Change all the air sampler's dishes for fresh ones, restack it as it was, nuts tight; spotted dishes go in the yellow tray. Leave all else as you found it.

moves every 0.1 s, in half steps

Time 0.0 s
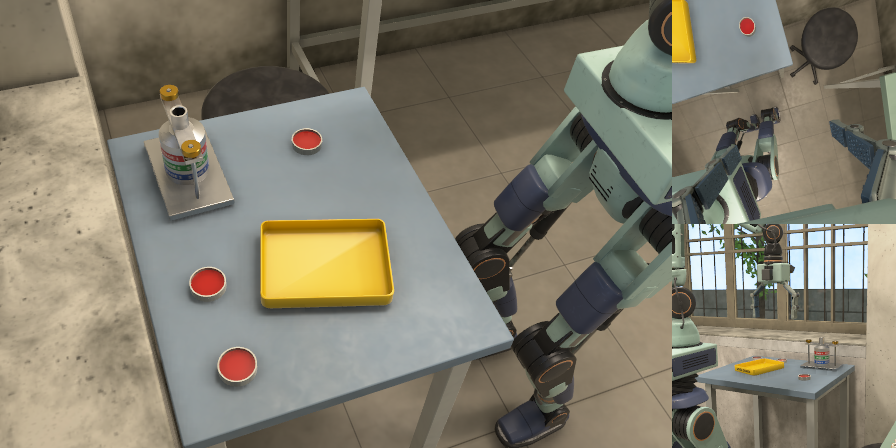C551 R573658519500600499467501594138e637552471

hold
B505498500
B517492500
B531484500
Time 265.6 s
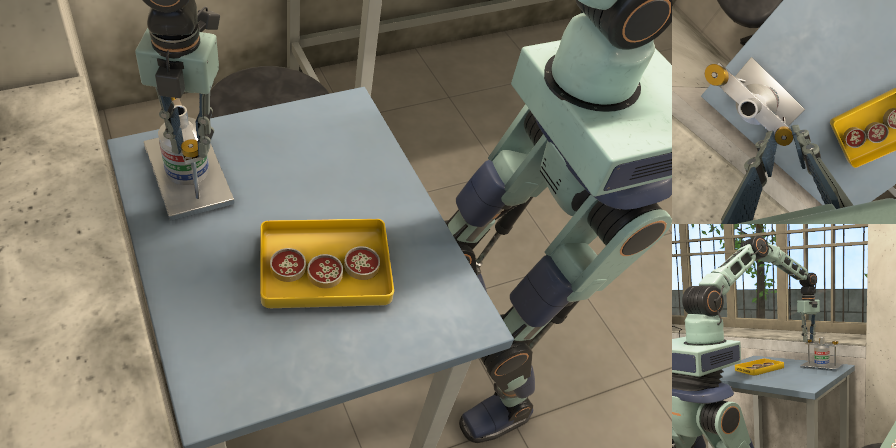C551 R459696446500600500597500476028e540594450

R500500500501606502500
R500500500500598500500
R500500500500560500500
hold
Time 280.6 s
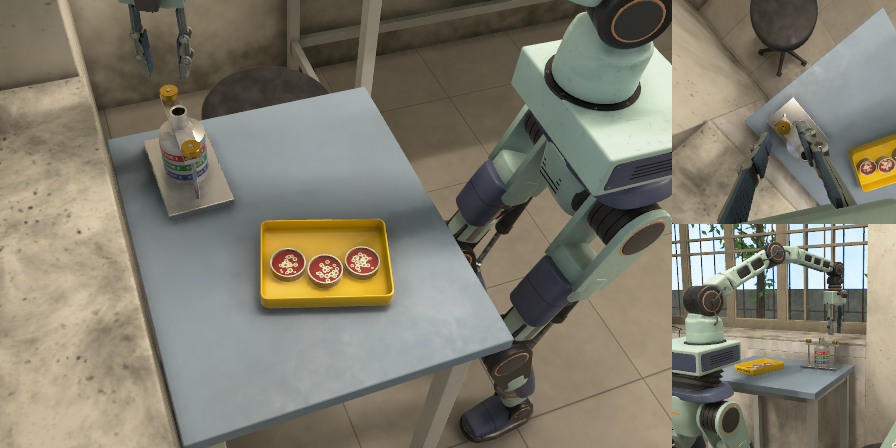C551 R446682477500600500600500495047e533600468

R520414498500500500540
R520432498499500498534
R516458500
R507478499
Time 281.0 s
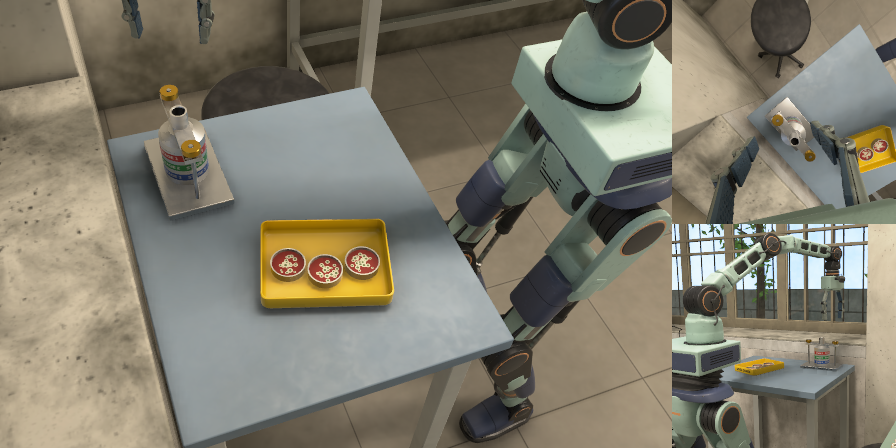C551 R450667477500600500600500495090e538592468

R503492500
R500498500
hold
hold
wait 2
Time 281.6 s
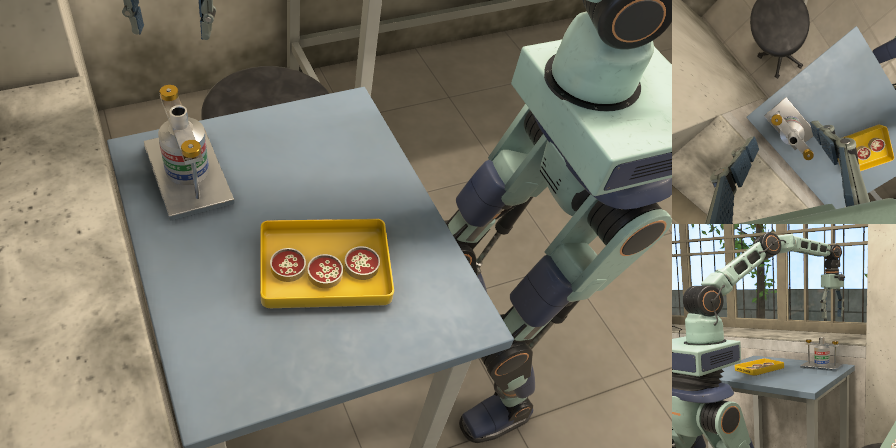C551 R451666477500600500600500495091e538592468

hold
R500502500
hold
hold
hold
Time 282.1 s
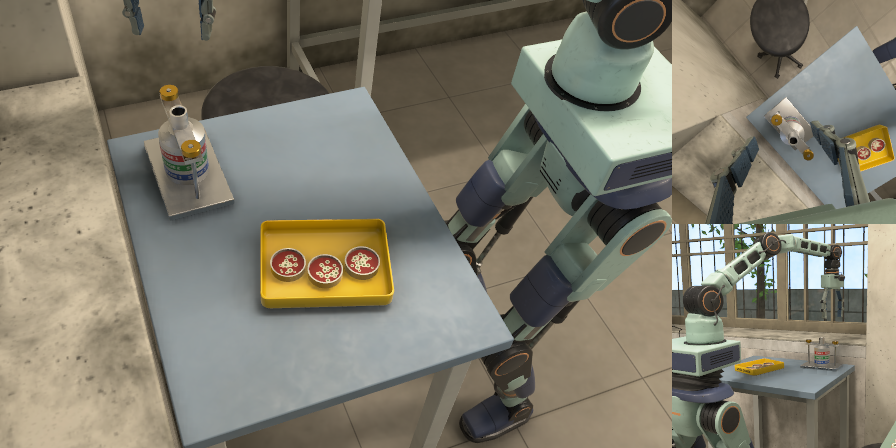C551 R451666477500600500600500495091e538592468

hold
hold
hold
hold
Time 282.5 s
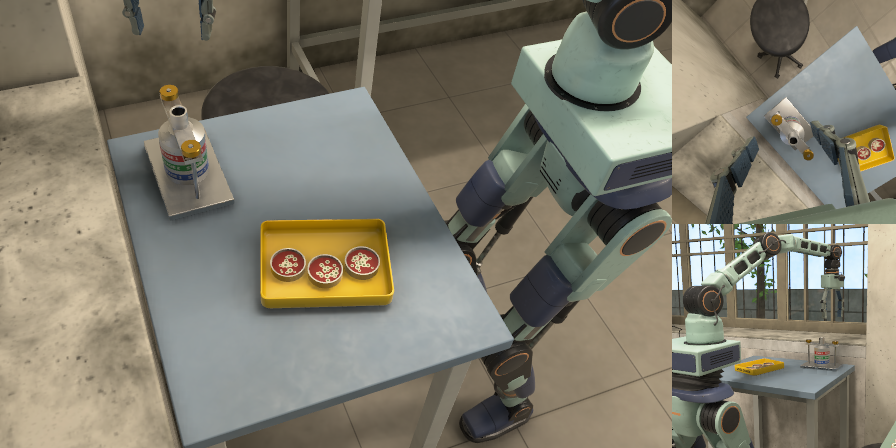C551 R451666477500600500600500495091e538592468

hold
hold
hold
hold
